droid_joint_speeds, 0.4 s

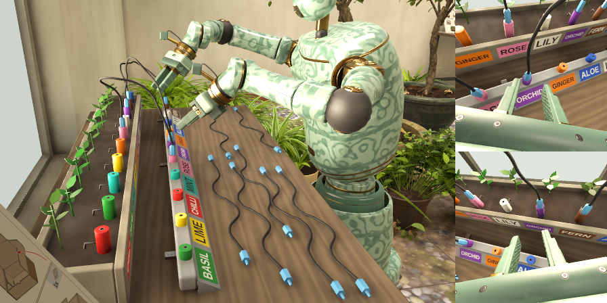R joints 126 25 -94 96 90 -75 77, 679 -28 158, 65 26 -72, 39 -92 2, 36. L joints 110 62 -83 122 85 -65 51, 615 197 108, 64 -37 -67, -53 -85 -4, 36. Torso joints 137. Base. Camera 689 1225 437, -17 -91 -37, -98 18 1

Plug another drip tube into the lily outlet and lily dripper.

[0.30, 0.00, -0.01, 0.29, 0.78, -0.48, -0.13, 0.67, 0.36, -0.10, -0.04, -0.03, 0.77, -0.69, -0.23, 0.67, 0.000, 0.000, 0.000, 0.000]
